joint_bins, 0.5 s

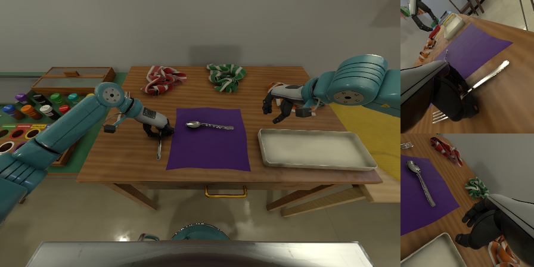R joints 94 67 -88 125 -119 60 -135, 493 -234 928, 0 0 -100, 94 34 0, 28, tips 15 25 124, 21 68 125, 4 68 125. L joints 52 39 -45 96 82 -76 -48, 484 150 819, 0 0 -100, -6 100 0, 7, tips 18 -31 106, 18 -63 108, 7 -44 74. Torso joints 247. Base. Head 0 55. Camera 165 0 1290, 57 0 -82, 0 -100 0

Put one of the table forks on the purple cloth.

128 128 128 128 128 128 128 73 128 128 128 128 128 128 128 128 128 128 128 128 128 128 128 128 0 127 125 128 129 135 128 128 128 128 128 128 128 128 128 128
